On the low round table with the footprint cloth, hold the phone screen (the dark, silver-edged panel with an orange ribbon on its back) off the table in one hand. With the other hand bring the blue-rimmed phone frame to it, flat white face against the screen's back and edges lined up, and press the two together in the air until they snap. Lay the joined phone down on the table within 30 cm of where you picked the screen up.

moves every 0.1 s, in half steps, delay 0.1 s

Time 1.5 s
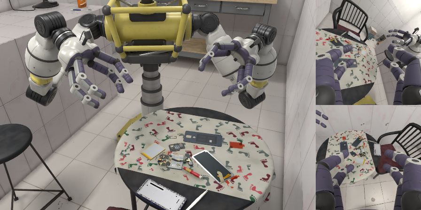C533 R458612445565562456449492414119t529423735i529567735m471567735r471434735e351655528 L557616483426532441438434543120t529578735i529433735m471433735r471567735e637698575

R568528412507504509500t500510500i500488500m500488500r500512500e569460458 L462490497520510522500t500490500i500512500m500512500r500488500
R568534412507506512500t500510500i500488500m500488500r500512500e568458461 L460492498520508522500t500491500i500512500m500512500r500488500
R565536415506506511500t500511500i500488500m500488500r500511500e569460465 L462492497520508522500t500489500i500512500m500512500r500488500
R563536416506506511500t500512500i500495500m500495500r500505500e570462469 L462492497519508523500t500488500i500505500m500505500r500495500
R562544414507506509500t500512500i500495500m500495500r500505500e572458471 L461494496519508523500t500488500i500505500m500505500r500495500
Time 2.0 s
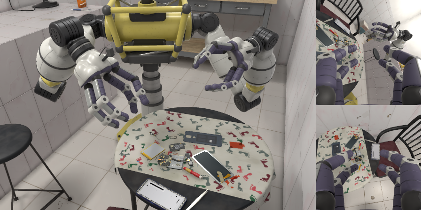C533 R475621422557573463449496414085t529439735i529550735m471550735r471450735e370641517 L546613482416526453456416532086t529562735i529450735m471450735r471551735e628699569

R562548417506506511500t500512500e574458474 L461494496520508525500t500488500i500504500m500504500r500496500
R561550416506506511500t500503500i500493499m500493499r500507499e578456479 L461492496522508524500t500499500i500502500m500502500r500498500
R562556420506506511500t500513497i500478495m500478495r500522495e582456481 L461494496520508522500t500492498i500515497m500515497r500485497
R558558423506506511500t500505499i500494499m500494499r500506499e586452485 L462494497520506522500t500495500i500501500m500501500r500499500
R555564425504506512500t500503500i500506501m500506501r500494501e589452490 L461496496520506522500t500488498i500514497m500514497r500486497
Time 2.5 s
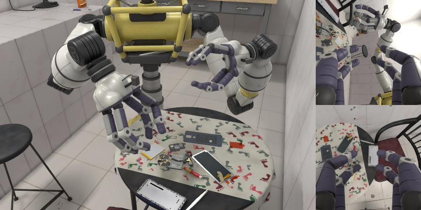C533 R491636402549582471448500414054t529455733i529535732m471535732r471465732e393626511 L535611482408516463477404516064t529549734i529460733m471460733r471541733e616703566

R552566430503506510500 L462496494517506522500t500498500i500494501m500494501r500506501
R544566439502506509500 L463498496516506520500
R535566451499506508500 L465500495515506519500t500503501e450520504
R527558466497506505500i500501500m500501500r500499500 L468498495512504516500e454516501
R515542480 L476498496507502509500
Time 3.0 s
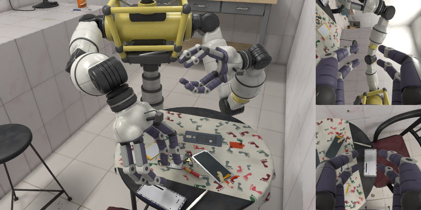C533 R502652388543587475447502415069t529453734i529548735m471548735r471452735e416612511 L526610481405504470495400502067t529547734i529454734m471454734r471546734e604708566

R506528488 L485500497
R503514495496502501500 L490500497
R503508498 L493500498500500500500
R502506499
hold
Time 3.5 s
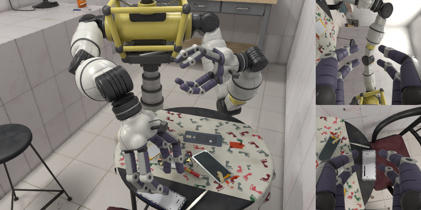C533 R502657386542587473446500416069t529453734i529548735m471548735r471452735e416614511 L523610480404503471496400500067t529547734i529454734m471454734r471546734e602708565

hold
hold
R502532496500502500500
R504560492
R504572492500502500500
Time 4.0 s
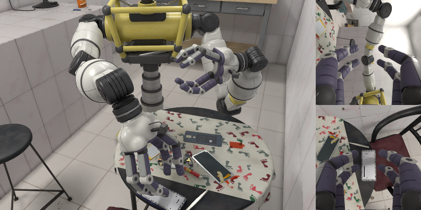C533 R503663386541587473445500416069t529453734i529548735m471548735r471452735e417617511 L523610480404503471496400501067t529547734i529454734m471454734r471546734e602708565

R502554496
R500534500
R499522498
R500510500
hold
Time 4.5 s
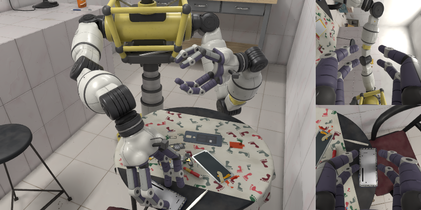C533 R503672385542587472445500417069t529453734i529548735m471548735r471452735e416622512 L523610480404503471496400501067t529547734i529454734m471454734r471546734e602708565

hold
Rm500488500r500512500
Rm500492502r500508502
Rm500492502r500508502
Rm500492502r500508502
Rm500492502r500508502
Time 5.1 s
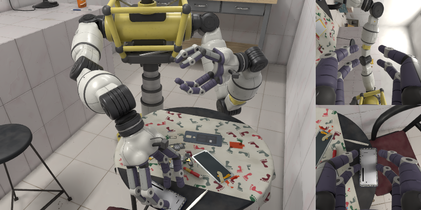C533 R503671385541587472445500417069t529453734i529548735m471541736r471459737e416622512 L523610480404503471496400501067t529547734i529454734m471454734r471546734e602708565

Rm500492502r500508502
Rm500492502r500508502
Rm500489501r500510501
Rm500489499r500511499
hold
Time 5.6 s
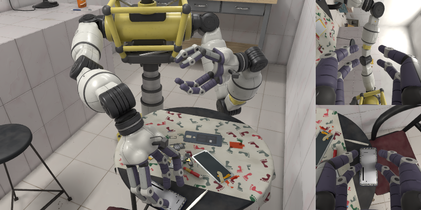C533 R503670385541587472444500417069t529453734i529548735m471539741r471461741e416621512 L523610480404503471496400501067t529547734i529454734m471454734r471546734e602708565

hold
R502494499
R501474502
R498442514502502496500e486494498
R491416527505502493500e475494497
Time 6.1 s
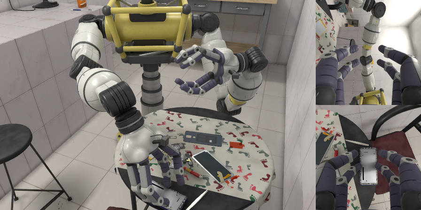C533 R503665387542587472444501417069t529453734i529548735m471539741r471462741e415620511 L523610480404503471497400501067t529547734i529454734m471454734r471546734e602708565

R486422537512506486500
R484436541518508478500 L500502500
R484446544523508471500
R483448547525508467500
R485456548525508467500
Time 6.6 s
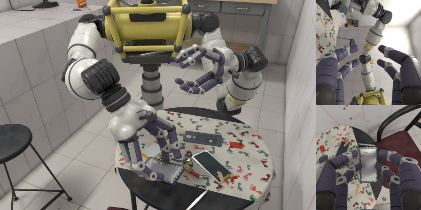C533 R500647398556580480440523423070t529453734i529548735m471539741r471462741e403626511 L523610480404503471497400501067t529547734i529454734m471454734r471546734e602708565

R484460551525510467500
R484460554525508470500
R484462557525508470500e471558515
R484466557526508469500e476566522
R485470558525508467500e479570522
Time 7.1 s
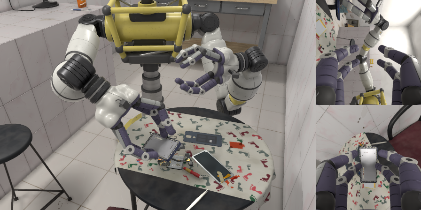C533 R496636412574566487442552437070t529453734i529548735m471539741r471462741e393642515 L523610480404503471497400501067t529547734i529454734m471454734r471546734e602708566

R485470558523508468500e480570526
R485470561525506470500e484572531
R486472560525506470500
R489476563526506469500
R488476566525508467500
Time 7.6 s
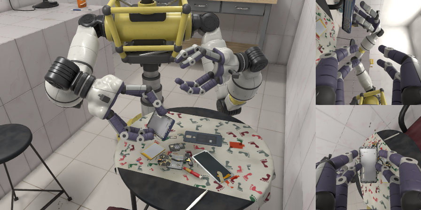C533 R493627428588546490454577456070t529453734i529548735m471539741r471462741e388661523 L523610480404503471496400501067t529547734i529454734m471454734r471546734e602708566

R488474566523508468500
R488478566523506468500e512580550
R492478563522506467500e520578551
R494480566523506468500e522580557
R494480566523506468500e523578561
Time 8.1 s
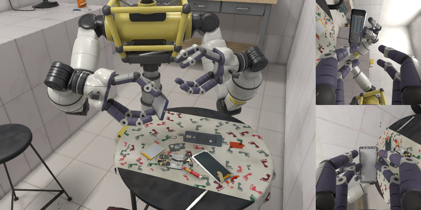C533 R491620445596523487474594477070t529453734i529548735m471539741r471462741e389683537 L523610480404503471496400500067t529547734i529454734m471454734r471546734e602708566

R495478568522506470500e528574564
R498480568522508467500e535574569
R503478572521508468500e541574574
R509480572520506471500e546566573
R516480562514502479500e540544553
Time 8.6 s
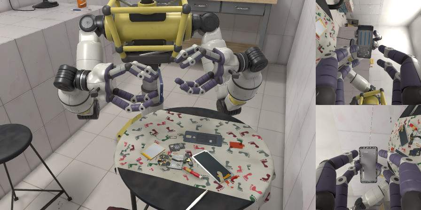C533 R490613462598501480499600496070t529453734i529548735m471539741r471462741e398702555 L523610480404503471497400501067t529547734i529454734m471454734r471546734e602708565

R521486542507498489500e528522529
R523492523
R519496508
R510500500
hold
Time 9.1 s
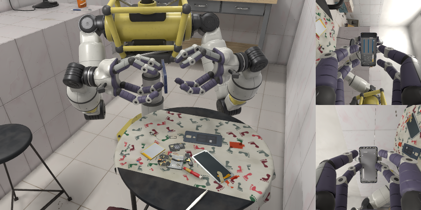C533 R495610468598497480503600500070t529453734i529548735m471539741r471462741e402705559 L523610480404503471496400501067t529547734i529454734m471454734r471546734e602708566

hold
R500500500
L498500497500502500500
L486500488500510500500
L471500477500520500500
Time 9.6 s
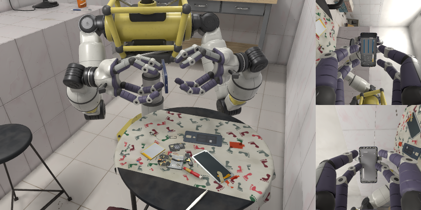C533 R495610468598497481503600499070t529453734i529548735m471539741r471462741e402705558 L522610479404503473497400501067t529547734i529454734m471454734r471546734e602707564

L463500470503528500500
L460502473503530500500
L465500482502520499500e476476460
L471500490
L481500495499500498500
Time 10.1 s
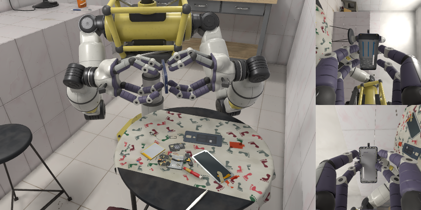C533 R495610468598497481503600499070t529453734i529548735m471539741r471462741e402705558 L513610474400503494497400500067t529547734i529454734m471454734r471546734e597700553

L486502498500498500500
hold
L498500501
hold
hold
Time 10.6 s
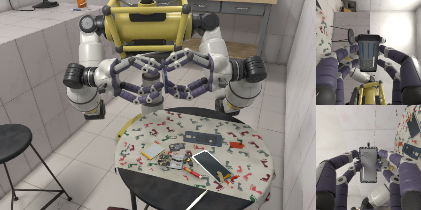C533 R495610468598497481503600499070t529453734i529548735m471539741r471462741e402705558 L511610474400503493497400500067t529547734i529454734m471454734r471547734e596700553

Lt500495500i500504500m500504500
hold
Lt500501500i500504500m500500501
Lt500498499i500503499m500504499r500496499
Lt500496499i500505499m500506499r500493499
Li500505499m500507498r500492499
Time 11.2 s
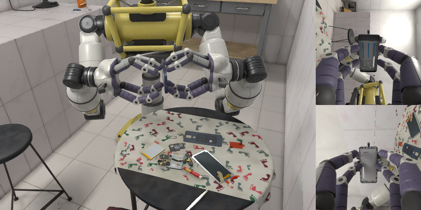C533 R495610468598497481503600500070t529453734i529548735m471539741r471462741e402705558 L511610474400503493497400500060t529544734i529458734m471456734r471545734e596700553

Li500505499m500506499
Lt500496499i500507499m500507499r500493499
Lt500495499i500507499m500507499r500493499
Lt500495499i500508498m500508498r500491498
Lt500496499i500509498m500509498r500490498
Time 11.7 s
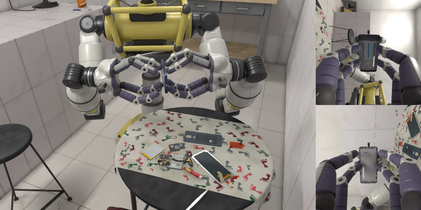C533 R494610468598497481503600499070t529453734i529548735m471539741r471462741e402705558 L511610474400503493497400500051t529538733i529461734m471461734r471542734e596700553

Li500510498m500510498r500489498
Rt500518501i500490501m500510500r500490500 Lt500495499i500511497m500511497r500487497
Rm500514500r500486500 Lt500494499i500512497m500512497r500486497
Rt500519500i500489501 Li500513497m500513497r500485497
Ri500488500m500504500r500486500 Lt500493498i500514496m500514496r500484496
Ri500487499m500498498r500498498 Lt500492498i500515496m500515496r500483496
Rt500501500m500501498r500499498 Lt500491498i500516496m500516496r500481495
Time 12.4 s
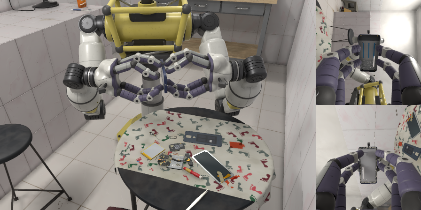C533 R495610468598497481503600500034t529474735i529534736m471550741r471447741e402705558 L511610474400503493497400500051t529538734i529461734m471461734r471542734e596700553

Rm500504497r500501497 Lt500490497i500517495m500517495r500480494
Rm500504497r500500497 Lt500489497i500518495m500518495r500479494
Rm500501497r500501497 Li500519495m500519495
Rm500498497r500503497
Rm500497498
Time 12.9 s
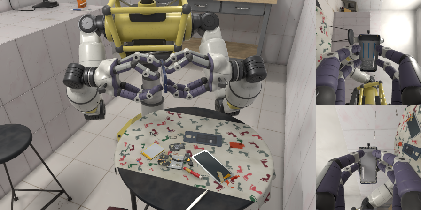C533 R495610468598497481503600500026t529474735i529526735m471550736r471450735e402705558 L511610474400503493497400500051t529538734i529461734m471461734r471542734e596700553

hold
hold
L522502498
L546504494500500497500
L567510482504498489500e549478491
L577516472507494479500e569460481
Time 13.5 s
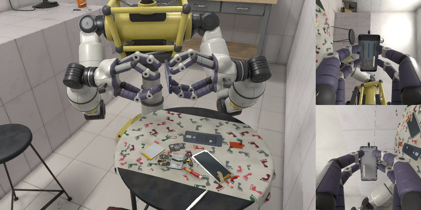C533 R495610468598497481503600500026t529474735i529526735m471549735r471451735e402705558 L519611473400506492494400499051t529538734i529461734m471461734r471542734e602698553

L577520464509492470500e583446472
L570522462513490464500e586434467
L561522461513490462500e579428468
L560524460511490463500e595418475
L557528459511488463500e604412483
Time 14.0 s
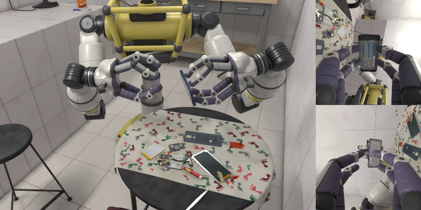C533 R495610468598497481503600499026t529474735i529526735m471549735r471451735e402705559 L537618463407535488466407488051t529538734i529461734m471461734r471542734e623682545

L557532457510488461500e604404489
L553530458510488461500e588402488
L553532455511488463500e580398488
L551536454511488463500e564404487
L548538454510488464500e550406486
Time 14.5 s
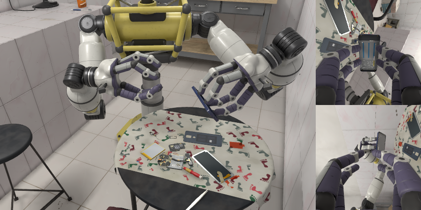C533 R495611468598497481503600500026t529474735i529526735m471549735r471451735e402705559 L552629451426566486439425474051t529538734i529461734m471461734r471542734e645656541

L546536455508488463500e546402487
L546540455508486463500e533404484
L543542455508486463500e518412481
L541544455508488463500e507414477
L538546454510488464500e501412476
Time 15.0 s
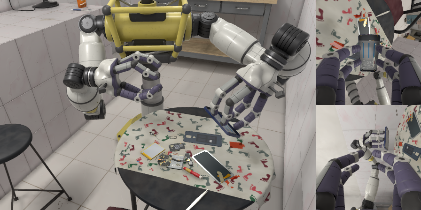C533 R495610468598497481503600499026t529474735i529526735m471549735r471451735e402705558 L565641439453587489421452460051t529538734i529462734m471461734r471542734e651632536

L536550456510488464500e488422472
L533552458508490463500e475432469
L530556458507490461500e469432468
L528560458509488460500e461436467
L526562462508490463500e455446467
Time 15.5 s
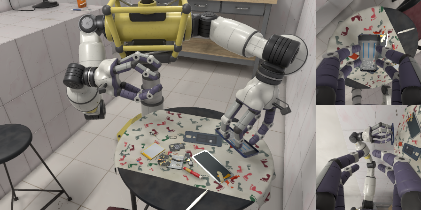C533 R495610468598497481503600499026t529474735i529526735m471549735r471451735e402704559 L576655428484599497415485449051t529538734i529462734m471461734r471542734e644613528

L524574466505492471500e463468473
L521582468501496479500e473496483
L512568480498498488500e488516494
L504548489e501516502
L498528497
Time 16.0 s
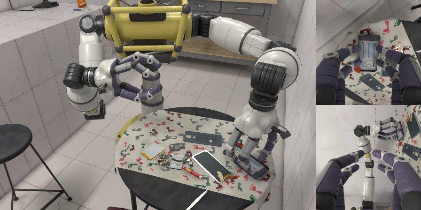C533 R495610468598497481503600499026t529474735i529526735m471549735r471451735e402704558 L582672422500600501416501445051t529538734i529462734m471461734r471542734e637611523

L497520500
L497510500
hold
hold
hold
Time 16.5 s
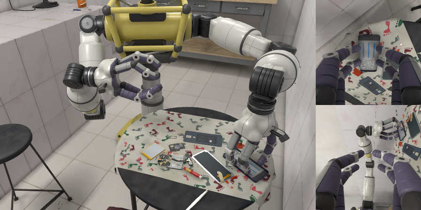C533 R495610468598497481503600499026t529474735i529526735m471549735r471451735e402705558 L582675422500600500416500445051t529538734i529461734m471461734r471542734e638612524

Lm500519494
Lt500494498i500513496m500513496r500484496
Lt500501500i500502499m500502499r500495499
Lt500507501i500495500m500495500r500502500
Lt500508501i500493500m500494500r500503500
Li500493501m500493501
Lm500496501r500504501
Li500499500m500499500r500504501
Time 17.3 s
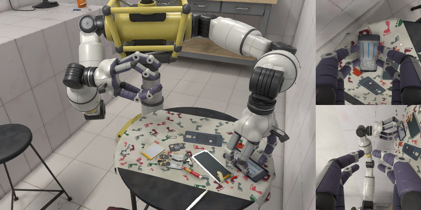C533 R495610468598497481503600500026t529474735i529526735m471549735r471451735e402705558 L582675422500600500416500445064t529545734i529455734m471455734r471543734e638612524

L497498500
L489480499t500499500i500501500r500503501
L478460497
L451448493r500499500
L426454490
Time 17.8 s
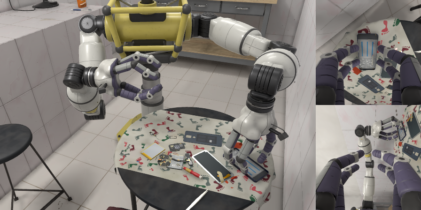C533 R495610468598497481503600499026t529474735i529526735m471549735r471451735e402705558 L579670422500600500416500445064t529544734i529455735m471455734r471547735e635609522

L407468490
L407482490
L421492491
L438502493
L461506496
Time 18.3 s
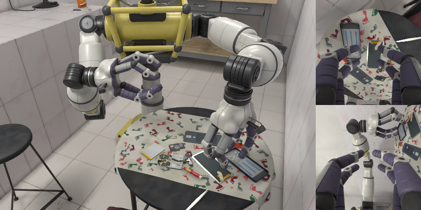C533 R495610468598497481503600500026t529474735i529526735m471549735r471451735e402705558 L557663419501600501416501445063t529544734i529455735m471455734r471546735e619606514

L478508497
L489506499
L494508499
hold
hold
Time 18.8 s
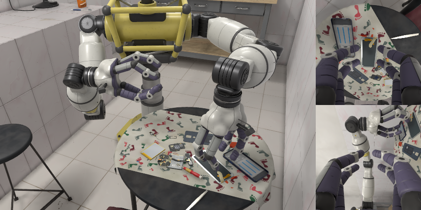C533 R495610468598497481503600500026t529474735i529526735m471549735r471451735e402705558 L553665418500600500416501445063t529544734i529455735m471455734r471546735e617606514

hold
L496524498500504500500
L492548499500506500500
L493558501500506500500
L497542500
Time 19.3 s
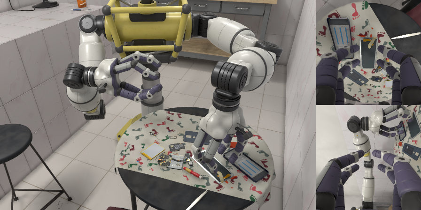C533 R495611468598497481503600500026t529474735i529526735m471549735r471451735e402705558 L552672418500600500415501448063t529544734i529455735m471455734r471546735e617610514

L499526498
L500516500
L500508500
hold
L500504500r500499500
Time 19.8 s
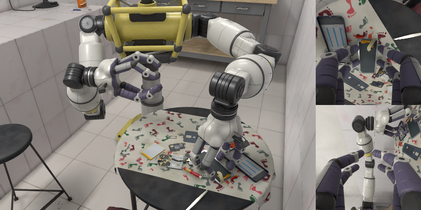C533 R495610468598497481503600499026t529474735i529526735m471549735r471451735e402705558 L551677418500600500414500448064t529544734i529455735m471455734r471545735e617612514

hold
Lt500495500i500505500m500504500r500495500
hold
Lt500495500i500505500m500504500r500495500
Lt500495500i500505500m500504500r500495500
Lt500495500i500506500m500504500r500495500
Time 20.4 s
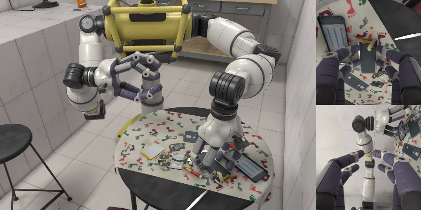C533 R495610468598497481503600499026t529474735i529526735m471549735r471451735e402705558 L551677418500600500414500448054t529538734i529459735m471459734r471542735e617612514

Lt500495500m500504500r500495500
Lt500495500i500506500m500499500r500495500
Lt500497499i500505499m500504499r500495499
Lt500493498i500511497m500510498r500490497
Lt500490497i500517495m500516496r500485496
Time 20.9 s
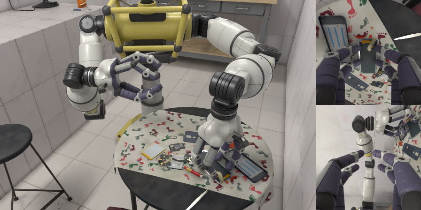C533 R495610468598497481503600499026t529474735i529526735m471549735r471451735e402705558 L551677418500600500414500448049t529535735i529461735m471461734r471539735e617612514

Lt500489497
hold
hold
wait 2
L500482503
L498458504501502502500
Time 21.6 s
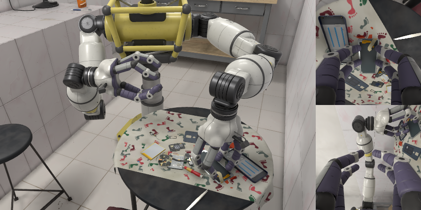C533 R495611468598497481503600500026t529474735i529526735m471549735r471451735e402705558 L551676418500600500414500448047t529535735i529462735m471462735r471539735e617612514

L493432508497504510500
L493424513496508521500
L494430518495510529500
L494438518495512535500
L489444519494512538500
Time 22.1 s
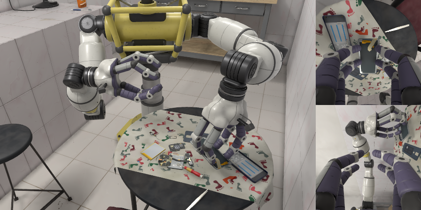C533 R495610468598497481503600500026t529474735i529526735m471549735r471451735e402705558 L548658422482598496412482455047t529535735i529462735m471462735r471539735e628609518

L489450522494512538500
L485450522494512541500
L484450525494512541500
L483450527496514539500
L483454527496514539500
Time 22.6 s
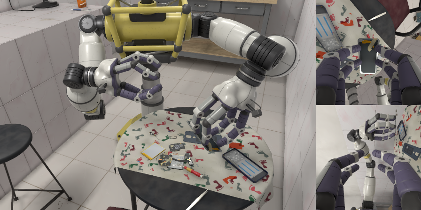C533 R495610468598497481503600500026t529474735i529526735m471549735r471451735e402705558 L543644428450587493419451467047t529535735i529462735m471462735r471539735e641616526

L479456525496512539500
L478458527496512539500
L475458530494514541500
L477460529493514539500
L472462530496514539500
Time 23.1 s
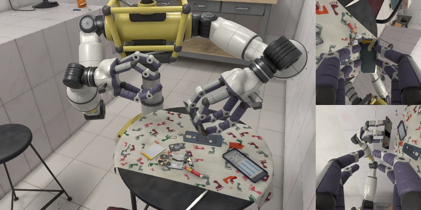C533 R495610468598497481503600500026t529474735i529526735m471549735r471451735e402705558 L536631435424565495437425480047t529535735i529462735m471462735r471539735e649627533

L470462529496514539500
L470464529493514539500
L470466529493512539500
L467466532494514541500
L462468530496514539500
